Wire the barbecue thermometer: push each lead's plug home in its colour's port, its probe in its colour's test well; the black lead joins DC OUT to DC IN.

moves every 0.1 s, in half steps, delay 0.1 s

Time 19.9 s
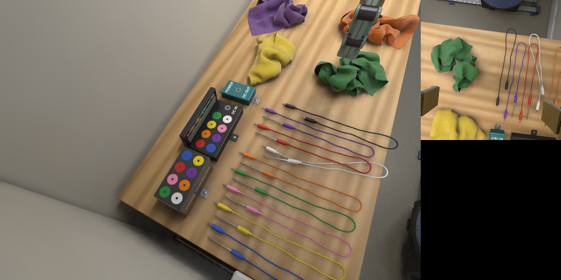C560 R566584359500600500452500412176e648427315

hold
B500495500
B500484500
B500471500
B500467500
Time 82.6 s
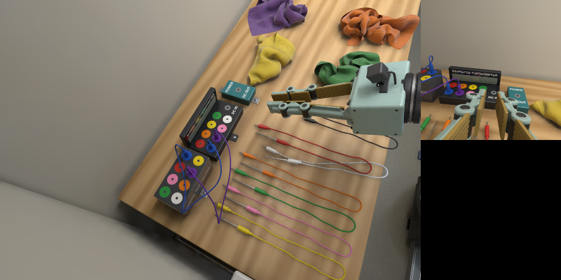C560 R528620340418542539544503590021e618465306

R501604497504500501500
R502572499
R502540499
R499516498
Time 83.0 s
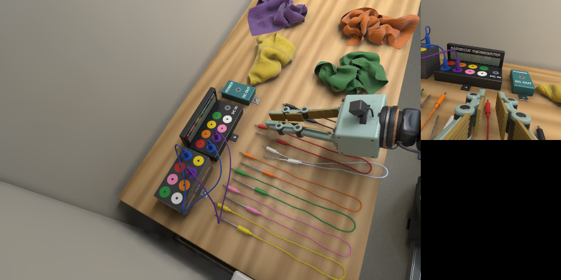C560 R528639340418540540544500590021e606486305

hold
R500500500
hold
R498502501
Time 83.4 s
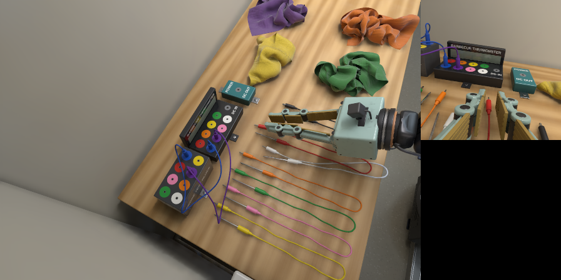C560 R528640340418540540544500590021e605488305

R493508504499502498500
R487514506
R485520507499502498500
R487520506
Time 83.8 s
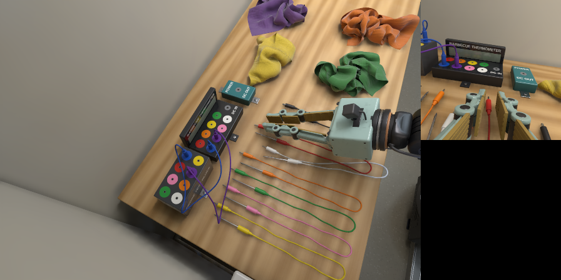C560 R526642340419541541545500589021e605489305

R492518502
R498516501
hold
hold
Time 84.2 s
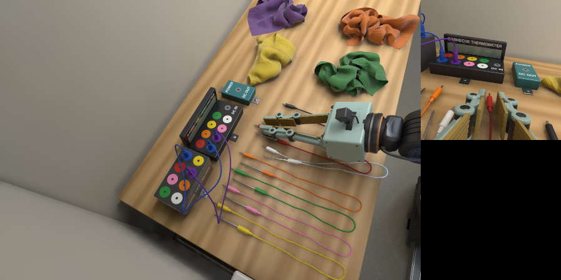C560 R525646341419541541545500589021e603493306

hold
R500500500500500500479
hold
hold
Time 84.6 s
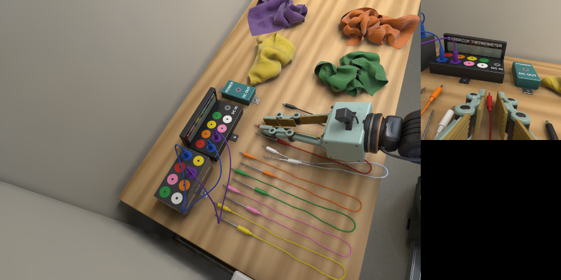C560 R525646341419541541545500589016e603493306

hold
hold
hold
R500488500
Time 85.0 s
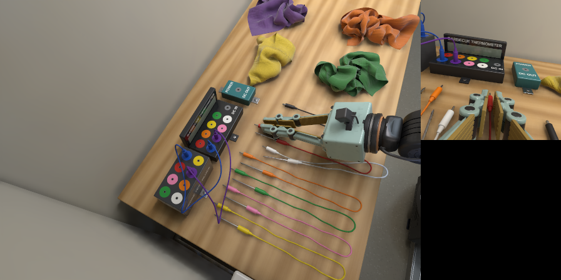C560 R525646341419541541545500589010e603493306

R500472500
R501440502492504500500
R499414503481508500500
R496412501460518498500
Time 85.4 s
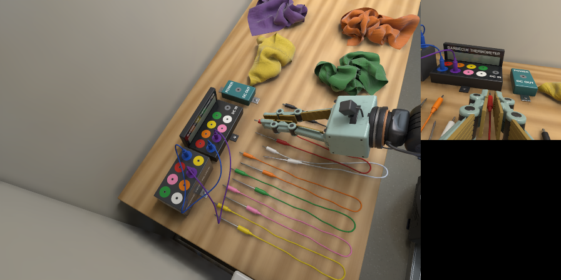C560 R525638341419542541547504588010e606488306

R490428501440526496500
R474440498430530497500
R462446493427532495500
R448454487427532494500
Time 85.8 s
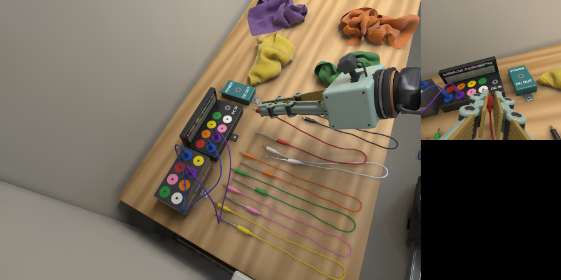C560 R521623341427558535563538568010e619464308

R438460484429532495500
R441470485440528496500
R448478489450522495500
R455486491459520496500
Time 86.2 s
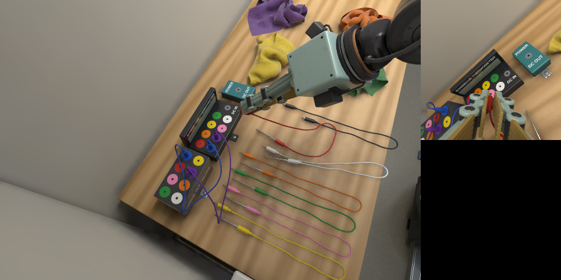C560 R509615337437575520577558528010e627454313

R455490495461520495500
R452494494460522492500
R449496491459524490500
R441492485458526488500
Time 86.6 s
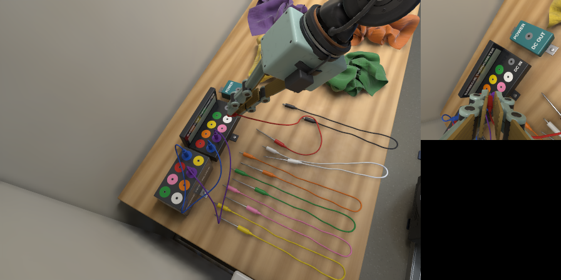C560 R501614337444582507582557497010e626455318

R433492481453528485500
R428498485450532482500
R429500487449532478500
R432502490451532478500
